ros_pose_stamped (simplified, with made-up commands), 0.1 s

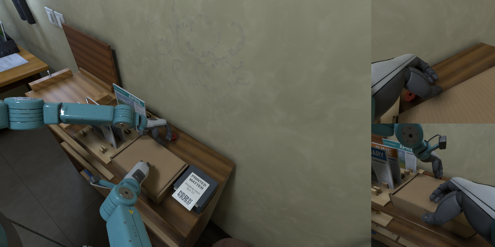R 481 -20 70, -1 53 -85, 99 13 7, 43, tips 15 18 125, 21 76 125, 4 76 125. L 678 32 50, 11 -40 -91, -99 -12 -7, 19, tips 15 -30 124, 21 -64 126, 4 -64 126. Base. Camera 350 -372 700, 51 47 -72, 72 -70 6
right_pose: {position: {x: 0.4807, y: -0.0199, z: 0.0699}, orientation: {x: -0.627, y: -0.729, z: -0.206, w: 0.181}}
right_gripper: {position: 0.0427}
right_thumb: {thumb_x: 0.0153, thumb_y: 0.0182, thumb_z: 0.1246}
right_index: {index_x: 0.0211, index_y: 0.0755, index_z: 0.1252}
right_middle: {middle_x: 0.0042, middle_y: 0.0764, middle_z: 0.1247}
left_pose: {position: {x: 0.6781, y: 0.0320, z: 0.0503}, orientation: {x: 0.728, y: -0.653, z: 0.177, w: 0.113}}
left_gripper: {position: 0.0191}
left_thumb: {thumb_x: 0.0150, thumb_y: -0.0298, thumb_z: 0.1242}
left_index: {index_x: 0.0208, index_y: -0.0640, index_z: 0.1256}
left_middle: {middle_x: 0.0039, middle_y: -0.0638, middle_z: 0.1255}
base: {forward: 0.0000, left: 0.0000, turn_left: 0.000}

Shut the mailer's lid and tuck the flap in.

right_pose: {position: {x: 0.4796, y: -0.0208, z: 0.0809}, orientation: {x: -0.628, y: -0.728, z: -0.205, w: 0.182}}
right_gripper: {position: 0.0338}
right_thumb: {thumb_x: 0.0153, thumb_y: 0.0227, thumb_z: 0.1246}
right_index: {index_x: 0.0211, index_y: 0.0708, index_z: 0.1252}
right_middle: {middle_x: 0.0043, middle_y: 0.0728, middle_z: 0.1248}
left_pose: {position: {x: 0.6792, y: 0.0329, z: 0.0633}, orientation: {x: 0.727, y: -0.653, z: 0.179, w: 0.113}}
left_gripper: {position: 0.0097}
left_thumb: {thumb_x: 0.0152, thumb_y: -0.0340, thumb_z: 0.1250}
left_index: {index_x: 0.0208, index_y: -0.0585, index_z: 0.1255}
left_middle: {middle_x: 0.0039, middle_y: -0.0583, middle_z: 0.1255}
